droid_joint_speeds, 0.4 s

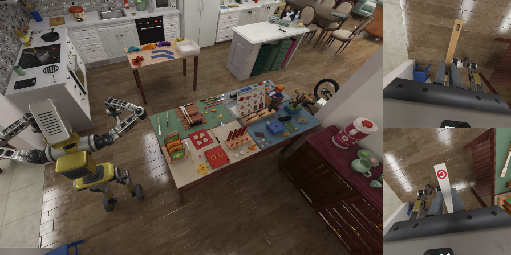R joints 128 67 -116 123 107 -90 53, 351 -271 282, 0 0 -100, 0 -100 0, 21. L joints 109 69 -94 123 103 -98 55, 351 271 283, 0 0 -100, 0 -100 0, 11. Torso joints 453. Base. Camera -737 -561 1407, 56 -22 -80, -33 -94 3

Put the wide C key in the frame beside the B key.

[0.00, 0.00, 0.00, 0.00, 0.00, 0.00, 0.00, 1.00, 0.00, 0.00, 0.00, 0.00, 0.00, 0.00, 0.00, 1.00, 0.000, 0.025, 0.000, -0.038]
